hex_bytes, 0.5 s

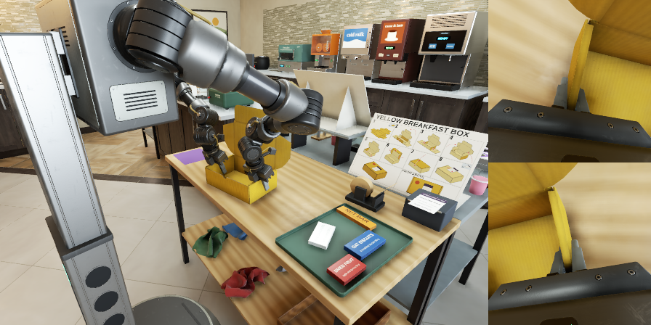R 74 528 944, 29 91 31, 73 0 -69, 9. L -109 536 1115, 28 91 30, 73 0 -69, 9. Base. Camera 1349, -1 41 91, 100 2 0

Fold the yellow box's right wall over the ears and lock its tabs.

7C1800874805805809EB67CB80A8688038187F6EB1800800800
